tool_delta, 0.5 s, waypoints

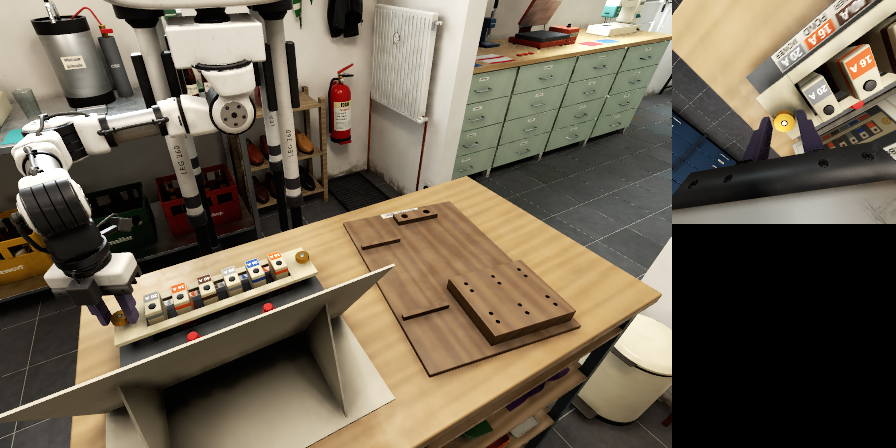R -375 484 395, 0 100 0, 100 0 7, 35. Base. Camera 579, -1 60 80, 100 1 0

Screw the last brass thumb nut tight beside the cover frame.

R500501501500500455500 B500500500
